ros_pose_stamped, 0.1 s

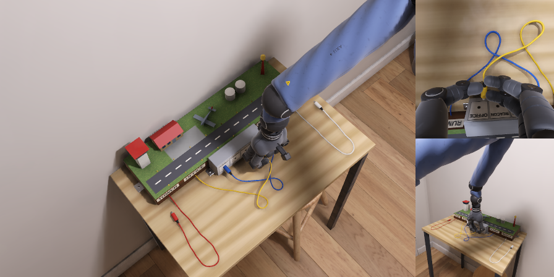R 397 -705 38, 7 -6 -100, 86 51 3, 2, tips 0 -15 159, 15 7 160, -15 13 161. Base. Camera 482 -32 1384, 6 -49 -87, -100 3 -8
pose: {position: {x: 0.3974, y: -0.7049, z: 0.0384}, orientation: {x: 0.497, y: 0.867, z: -0.009, w: 0.047}}
gripper: {position: 0.0024}
thumb: {thumb_x: 0.0000, thumb_y: -0.0148, thumb_z: 0.1590}
index: {index_x: 0.0152, index_y: 0.0074, index_z: 0.1605}
middle: {middle_x: -0.0152, middle_y: 0.0130, middle_z: 0.1608}
base: {forward: 0.0000, left: 0.0000, turn_left: 0.000}

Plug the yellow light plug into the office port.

pose: {position: {x: 0.3926, y: -0.7118, z: 0.0372}, orientation: {x: 0.461, y: 0.886, z: -0.019, w: 0.047}}
gripper: {position: 0.0000}
thumb: {thumb_x: 0.0000, thumb_y: -0.0012, thumb_z: 0.1504}
index: {index_x: 0.0152, index_y: -0.0030, index_z: 0.1540}
middle: {middle_x: -0.0152, middle_y: 0.0003, middle_z: 0.1540}
